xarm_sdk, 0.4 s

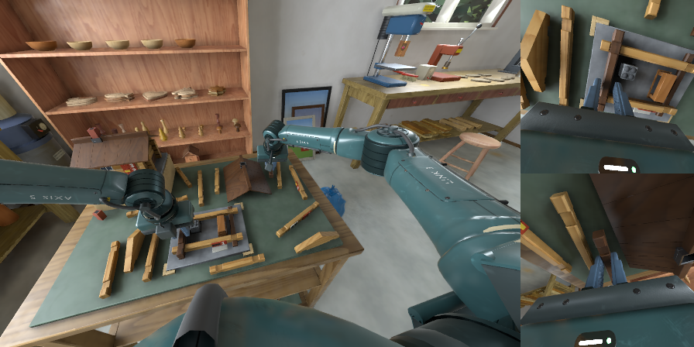R 658 -205 50, 34 -6 -94, 20 98 1, 14. L 421 128 64, 18 0 -98, 0 -100 0, 23. Base. Camera 112 -21 499, 74 -19 -64, -25 -97 0
right.set_servo_cartesian([658.5, -205.4, 49.6, 179.6, 20.2, 168.0])
right.set_gripper_position(110)
left.set_servo_cartesian([421.1, 128.2, 64.1, -179.8, -10.1, -0.3])
left.set_gripper_position(179)
base.move(0.0, 0.0, 0.0)

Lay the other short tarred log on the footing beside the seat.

right.set_servo_cartesian([599.3, -158.9, 97.0, 180.0, 20.5, 171.1])
right.set_gripper_position(72)
left.set_servo_cartesian([463.5, 119.9, 87.6, -179.8, -10.2, 0.5])
left.set_gripper_position(210)
base.move(0.0, 0.1, 0.0)
